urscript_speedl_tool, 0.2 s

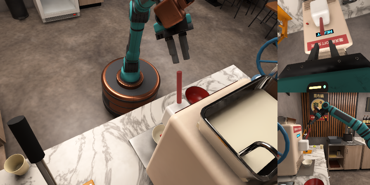R 170 361 438, 36 72 -59, 86 0 52, 33. Camera 871, 8 78 62, 99 -10 0

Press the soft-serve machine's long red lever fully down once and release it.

speedl(in_tool([-0.010, -0.002, 0.044, 0.00, 0.00, 0.00]), a=5)
rq_move(255)
